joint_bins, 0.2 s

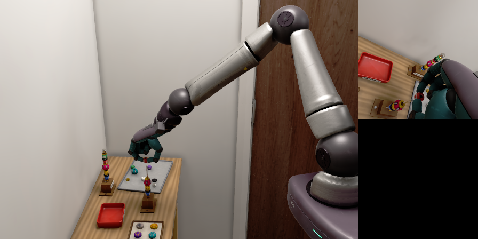R joints 82 44 47 102 109 -20 -137, 462 -376 159, 0 -1 -100, 83 -56 0, 3, tips 17 33 107, 19 59 108, 7 44 69, -10 41 61, -22 40 55. Torso joints 769. Base. Camera 655 788 829, -23 -88 -41, -97 26 -2

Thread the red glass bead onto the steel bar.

125 129 123 129 122 132 135 0 128 128 128 128 128 128 128 128 128 128 128 128 128 128 128 128 128 128 128
